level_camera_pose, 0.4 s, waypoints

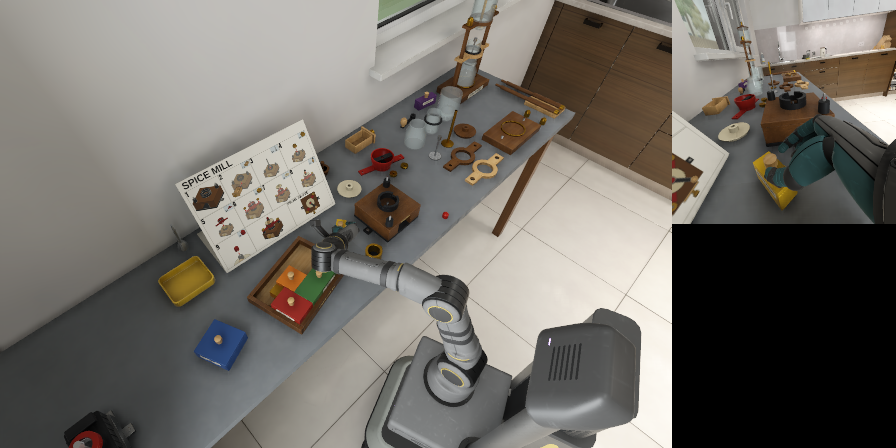R 7 942 732, -27 62 74, 94 0 34, 14, tips 13 21 104, 13 59 105, 6 37 62. Base. Camera 1856, -1 79 62, 100 1 0
R502735433473562574594500534014t500500500i500500500m500500500 B500500500

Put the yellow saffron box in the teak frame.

R501737435473562574594500534010t500503500i500497500
